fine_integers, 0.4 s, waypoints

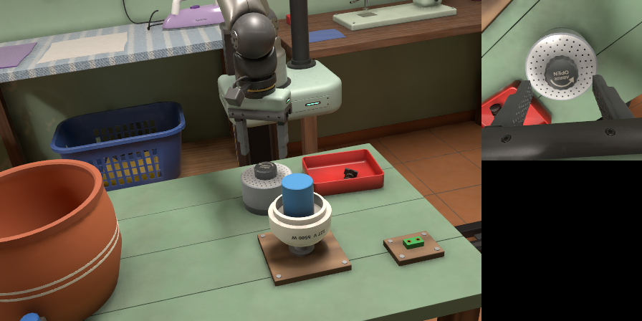R 497 -101 121, 0 0 -100, -56 -83 0, 68. Camera 1325 -263 551, -87 12 -47, 19 98 -10
49744,-10146,12051,30010,-9243,-49,6839

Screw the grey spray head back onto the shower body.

49746,-10151,11665,30021,-9177,-10,6839
